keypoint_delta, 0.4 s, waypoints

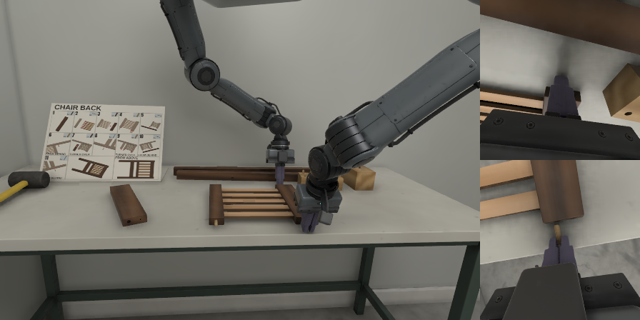R 182 329 647, -3 91 41, 100 0 8, 6. L 155 331 965, 2 97 -26, 100 0 9, 0. Base. Camera 349, 1 25 97, 100 -4 0

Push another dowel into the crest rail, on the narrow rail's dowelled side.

R500504509506500500494500499 L500500500 B500500500
